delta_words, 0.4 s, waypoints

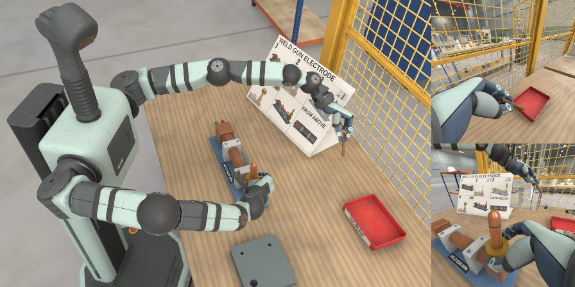R 104 932 714, -34 65 69, 90 1 44, 44, tips 13 11 105, 20 67 105, 5 67 105, -9 34 56. L 385 838 804, 1 71 -71, -100 -1 -3, 0, tips 12 -33 105, 21 -46 106, 5 -41 105, -8 -35 52. Base. Camera 1909, -1 73 68, 100 2 0

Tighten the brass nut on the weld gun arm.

R left 1 down 1 near 1 cw 8 close 21t503537488i498482496m500483494r500500498 L right 0t502495498i499505498m500501500r500500500 B500500500
